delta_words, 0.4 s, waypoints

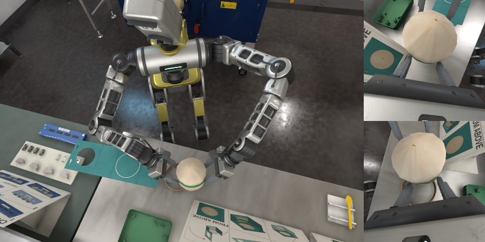R -93 823 197, 61 76 -25, -1 -30 -95, 62. L 34 823 196, -61 75 -24, -1 29 96, 63. Base. Camera 1711, -7 88 47, 100 8 0

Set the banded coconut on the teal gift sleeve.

R left 142 up 6 away 42 cw 4 tipright 2 close 2 L left 170 up 4 away 35 cw 6 tipleft 2 close 3 B500500500
